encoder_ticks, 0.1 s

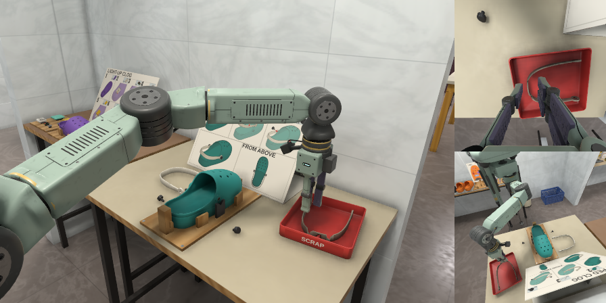R joints 8 106 99 63 74 88 -138, 736 -410 102, 5 -1 -100, 93 -36 5, 28. Torso joints 607. Base. Camera 29 -409 527, 88 26 -40, 29 -96 1
2138,3254,3173,2761,2891,3051,476,28,607,0,0,2048

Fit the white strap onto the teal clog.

2042,3287,3142,2836,2895,3048,612,28,607,0,0,2048
